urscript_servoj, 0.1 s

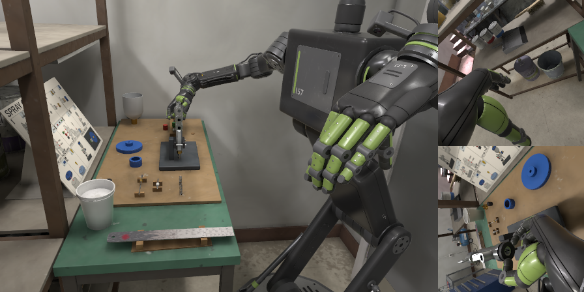R joints 132 116 -143 84 -38 72 -150, 317 -451 167, 13 99 0, 70 -9 -71, 16, tips 16 22 107, 18 62 108, 6 45 64, -10 43 57, -22 42 52. L joints 53 111 -30 130 98 -67 30, 332 385 352, 0 0 -100, -100 0 0, 96, tips 15 12 123, 21 -106 124, 4 -106 125, -13 -107 122, -28 -104 102. Torso joints 453. Base. Camera 637 653 534, -37 -84 -40, -92 39 4
servoj([2.3028, 2.0213, -2.4953, 1.4590, -0.6651, 1.2513, -2.6179]) # right
rq_move(211) # right
set_thumb([0.016, 0.022, 0.107]) # right
set_index([0.018, 0.062, 0.108]) # right
set_middle([0.006, 0.045, 0.064]) # right
set_ring([-0.010, 0.043, 0.057]) # right
set_little([-0.022, 0.042, 0.052]) # right
servoj([0.9291, 1.9401, -0.5322, 2.2688, 1.7116, -1.1739, 0.5211]) # left
rq_move(0) # left
set_thumb([0.015, 0.012, 0.123]) # left
set_index([0.021, -0.106, 0.124]) # left
set_middle([0.004, -0.106, 0.125]) # left
set_ring([-0.013, -0.107, 0.122]) # left
set_little([-0.028, -0.104, 0.102]) # left
set_torso([0.453])
set_base([0.000, 0.000, 0.0000])

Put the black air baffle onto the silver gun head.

servoj([2.3026, 2.0221, -2.4979, 1.4649, -0.6659, 1.2453, -2.6163]) # right
rq_move(222) # right
set_thumb([0.017, 0.024, 0.105]) # right
set_index([0.018, 0.058, 0.107]) # right
set_little([-0.021, 0.042, 0.052]) # right
set_base([0.000, 0.000, -0.0001])
